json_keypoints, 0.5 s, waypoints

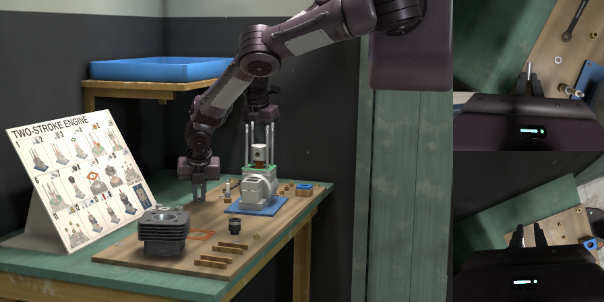R 515 -400 135, -9 -28 -96, -95 31 0, 22. L 609 -88 27, 17 -42 -89, -93 -37 0, 11. Base. Camera -92 1596 475, 34 -92 -17, -94 -35 0
{"right": {"points": [526.5, -366.5, 249.1, 535.2, -406.7, 134.5, 495.2, -393.7, 134.6]}, "left": {"points": [589.4, -37.2, 134.1, 595.1, -93.7, 27.3, 623.7, -82.4, 27.2]}, "base": [0.0, 0.0, 0.000]}

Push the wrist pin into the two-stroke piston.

{"right": {"points": [526.3, -367.4, 249.1, 535.0, -407.4, 134.4, 495.3, -393.9, 134.3]}, "left": {"points": [579.1, -25.7, 175.5, 586.3, -80.9, 68.3, 611.4, -71.1, 68.3]}, "base": [0.3, 0.2, 0.000]}
